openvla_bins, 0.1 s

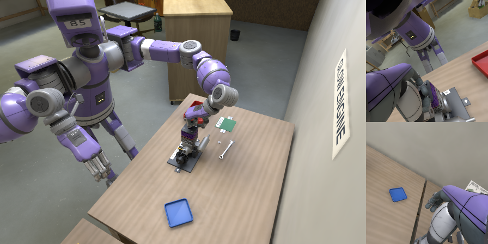R -256 128 654, 0 74 68, 78 42 -46, 69, tips 15 5 125, 21 89 125, 4 89 126, -12 89 122. L 52 23 920, 1 74 68, 95 21 -25, 2, tips 18 -35 106, 19 -58 109, 7 -45 64, -10 -43 57. Base. Camera 796, -1 -74 -68

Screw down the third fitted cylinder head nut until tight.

128 128 128 128 128 128 184 128 128 128 128 128 128 128 128 128 128 128 128 129 127 127 128 101 102 13 128 128 128 128 128 128 128 128 128 128 128 128 128 128 128
